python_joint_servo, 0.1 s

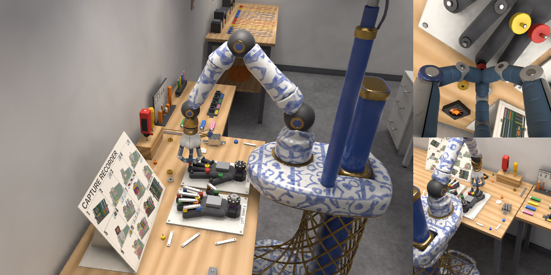R joints 9 38 7 116 -10 27 -91, 471 -22 69, 0 0 -100, -12 99 0, 0, tips 0 -7 132, 6 3 131, -7 4 132. Torso joints 590. Base. Camera 192 1242 1013, 14 -83 -54, -98 -18 3
arm.servo_j([0.159, 0.664, 0.129, 2.024, -0.183, 0.463, -1.586])
arm.gripper.move(0.000)
arm.move_thumb(0.000, -0.007, 0.132)
arm.move_index(0.006, 0.003, 0.131)
arm.move_middle(-0.007, 0.004, 0.132)
torso.move(0.590)
base.move(0.000, 0.000, 0.000)

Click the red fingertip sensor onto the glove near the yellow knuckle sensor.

arm.servo_j([0.154, 0.685, 0.124, 2.020, -0.188, 0.445, -1.580])
arm.gripper.move(0.003)
arm.move_thumb(0.000, 0.005, 0.122)
arm.move_index(-0.010, -0.006, 0.116)
arm.move_middle(0.011, -0.006, 0.115)
